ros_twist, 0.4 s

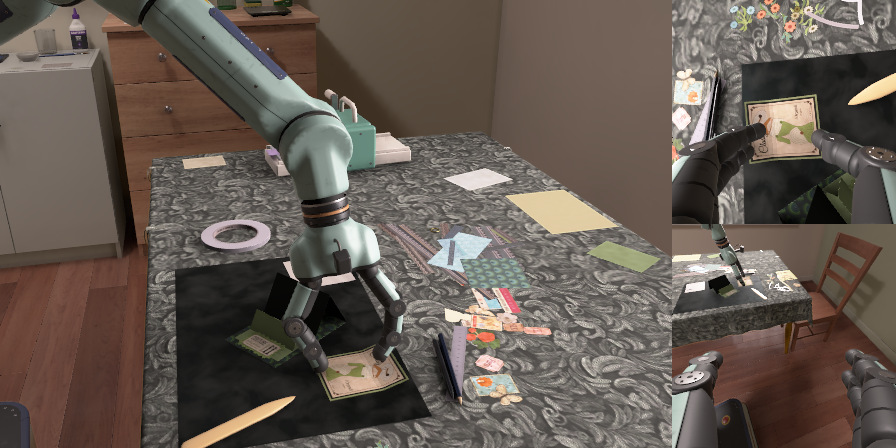R 473 16 237, 38 66 -65, 87 -50 -1, 152, tips 0 -92 177, 15 90 178, -15 90 178. L 554 728 29, 25 8 -97, -15 -98 -12, 66, tips 0 47 176, 15 -32 176, -15 -51 179. Camera 1233 422 549, -84 35 -41, 39 92 -1

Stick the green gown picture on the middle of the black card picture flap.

right_twist: {linear: {x: 0.000, y: 0.000, z: 0.000}, angular: {x: 0.00, y: 0.00, z: 0.00}}
right_gripper: {position: 0.152}
right_thumb: {thumb_x: 0.000, thumb_y: 0.000, thumb_z: 0.000}
right_index: {index_x: 0.000, index_y: 0.000, index_z: 0.000}
right_middle: {middle_x: 0.000, middle_y: 0.000, middle_z: 0.000}
left_twist: {linear: {x: -0.001, y: -0.007, z: 0.009}, angular: {x: 0.22, y: -0.03, z: 0.00}}
left_gripper: {position: 0.050}
left_thumb: {thumb_x: 0.000, thumb_y: 0.000, thumb_z: 0.000}
left_index: {index_x: 0.000, index_y: 0.000, index_z: 0.000}
left_middle: {middle_x: 0.000, middle_y: 0.000, middle_z: 0.000}
